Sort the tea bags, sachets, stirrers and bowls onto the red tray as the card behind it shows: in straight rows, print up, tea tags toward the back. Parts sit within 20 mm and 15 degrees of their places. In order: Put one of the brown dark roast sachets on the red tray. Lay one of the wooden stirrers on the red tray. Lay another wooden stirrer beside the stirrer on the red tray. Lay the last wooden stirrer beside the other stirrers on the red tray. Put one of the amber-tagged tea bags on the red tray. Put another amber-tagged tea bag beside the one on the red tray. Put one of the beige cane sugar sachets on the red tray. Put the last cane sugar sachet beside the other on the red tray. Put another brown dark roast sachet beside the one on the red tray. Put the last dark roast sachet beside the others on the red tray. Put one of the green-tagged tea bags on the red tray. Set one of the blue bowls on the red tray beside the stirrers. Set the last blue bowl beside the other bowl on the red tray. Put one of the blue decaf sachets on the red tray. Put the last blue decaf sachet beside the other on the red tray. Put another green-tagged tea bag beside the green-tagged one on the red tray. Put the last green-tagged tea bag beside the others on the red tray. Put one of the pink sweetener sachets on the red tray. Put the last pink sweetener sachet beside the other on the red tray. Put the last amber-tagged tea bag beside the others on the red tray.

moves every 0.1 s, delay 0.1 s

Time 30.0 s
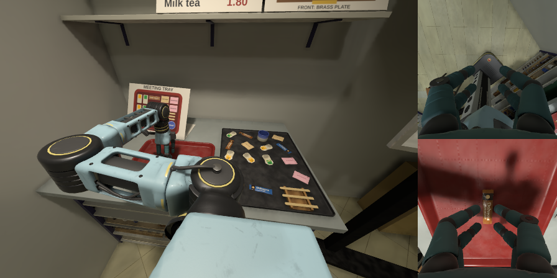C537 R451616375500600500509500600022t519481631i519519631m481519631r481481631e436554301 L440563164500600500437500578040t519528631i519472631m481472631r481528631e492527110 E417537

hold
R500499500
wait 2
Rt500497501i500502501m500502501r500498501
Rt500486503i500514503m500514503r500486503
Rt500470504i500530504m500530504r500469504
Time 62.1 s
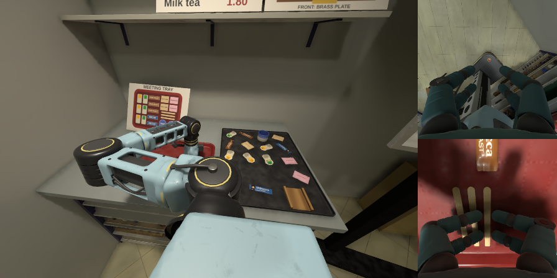C537 R481631372500600500510500599014t519485609i519515609m481515609r481485609e438563310 L440563164500600500437500578040t519528631i519472631m481472631r481528631e492527111 E417537

hold
R501488499
R501476499
R501466500
R501464500
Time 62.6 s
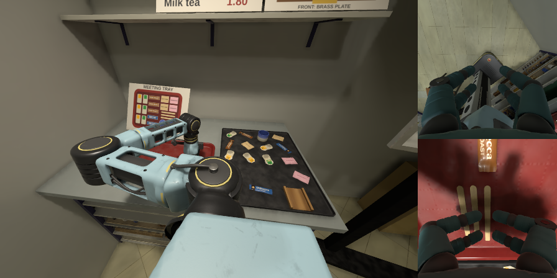C537 R481624372500600500510500599014t519485609i519515609m481515609r481485609e438560310 L440563164500600500437500578040t519528631i519472631m481472631r481528631e492527111 E417537

R501469500
R501477499
R501486500
hold
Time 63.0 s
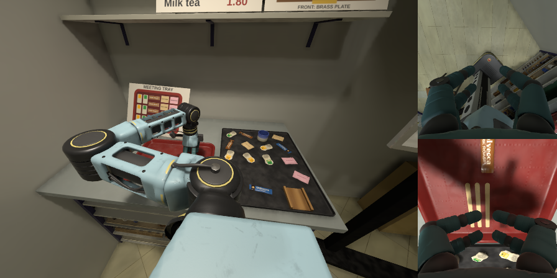C537 R481616372500600500510500599014t519485609i519515609m481515609r481485609e438556309 L440563164500600500437500578040t519528631i519472631m481472631r481528631e492527111 E417537

R501498500
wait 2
Rt500498503i500502503m500502503r500498503
Rt500488513i500512513m500512513r500488513
Rt500471521i500531522m500531522r500469522
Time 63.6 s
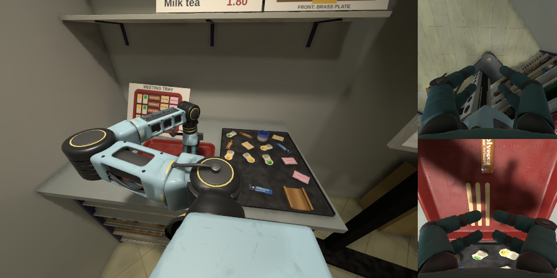C537 R481615372500600500510500599019t519482613i519518613m481517612r481482612e438556310 L440563164500600500437500578040t519528631i519472631m481472631r481528631e492527111 E417537

Rt500459519i500543519m500544519r500457519
Rt500461510i500539511m500540511r500460511
Ri500524503m500524503r500476503
Rt500489499i500513499m500513499r500487499
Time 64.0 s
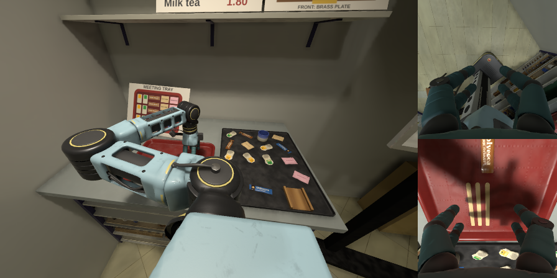C537 R481615372500600500510500599110t518436632i519562632m481562632r481438632e438556310 L440563164500600500437500578040t519528631i519472631m481472631r481528631e492527111 E417537

hold
hold
R513500501t500512500i500489500m500489500r500512500
R526500503500497500500
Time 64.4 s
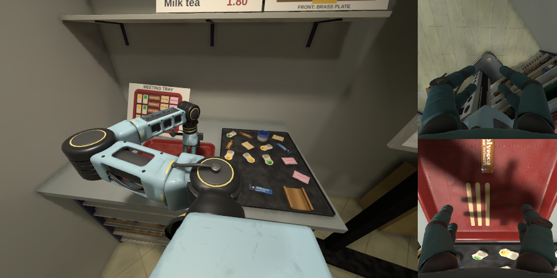C537 R482615372500600500510500599111t518436632i519564631m481564631r481436631e438556310 L440563164500600500437500578040t519528631i519472631m481472631r481528631e492527111 E417537

R541500504500484500500t500510499i500489500m500489500r500512500
R550500505500469500500t500509499i500490499m500490499r500510499
R552500505500459500500t500510499i500490499m500490499r500511499
R550500505500455500500t500512500i500489500m500489500r500511500
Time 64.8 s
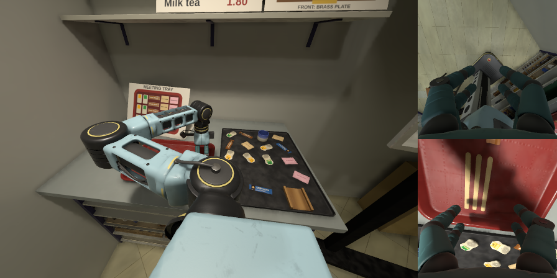C537 R499615374499600500475500597078t519453631i519548631m481548631r481453631e443556321 L440563164500600500437500578040t519528631i519472631m481472631r481528631e491527110 E417537

R547500504501453499500t500512500i500489500m500488500r500512500e519504531
R544500504501452499500t500512500i500488500m500488500r500513500
R543499504500452499500t500511500i500488500m500488500r500511500
R542499504500452499500t500505500i500495500m500495500r500505500
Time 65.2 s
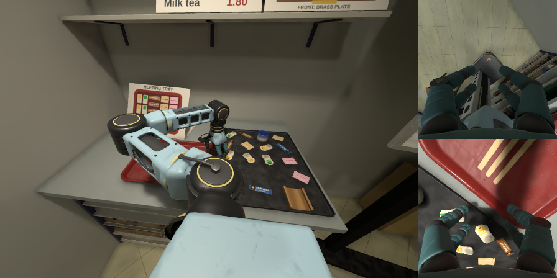C537 R514616376500600500427500568052t519467631i519535631m481535631r481466631e450557332 L440563164500600500437500578040t519528631i519472631m481472631r481528631e491527110 E417537

R542500504500452499500t500504500i500495500m500495500r500504500
R542500503500452500500i500496500m500496500r500504500
R543500503500453500500t500505499i500493499m500493499r500508499
R544500503500453500500t500502500i500497500m500497500r500503500e532503525
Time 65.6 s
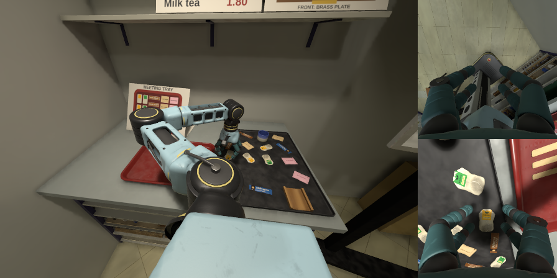C537 R528616377499600499402499518043t519470631i519530631m481530631r481471631e460556342 L440563164500600500437500578040t519528631i519472631m481472631r481528631e491527110 E417537

R547501504501452499500t500499500i500500499m500499500r500499500e535504524
R548502504501453499500i500502500m500502500e538503523
R547505504501459499500e537502520
R543508503501468499500m500501500e535504517
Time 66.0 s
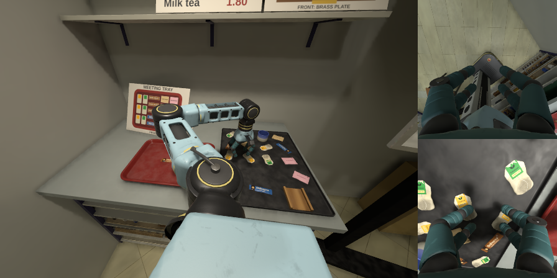C537 R544617379499600500406499466046t519469631i519531631m481531631r481470631e472557350 L440563164500600500437500578040t519528631i519472631m481472631r481528631e491527110 E417537

R531512502501480499500e525503511
R518513501
R507510500
hold
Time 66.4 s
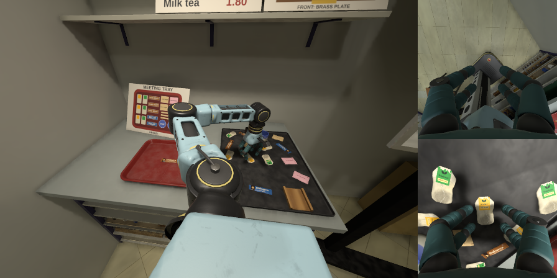C537 R550621380500600500411500454046t519469631i519531631m481531631r481469631e479558353 L440563164500600500437500578040t519528631i519472631m481472631r481528631e491527110 E417537

R500501499500500500500
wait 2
R500500504500498500500
R501502507500495500500
R501509506
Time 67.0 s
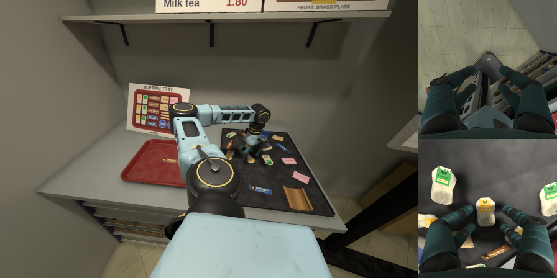C537 R550621380500600500412500453046t519469631i519531631m481531631r481469631e480558353 L440563164500600500437500578040t519528631i519472631m481472631r481528631e491527110 E417537

R501514503
R501514501
R500510500
hold
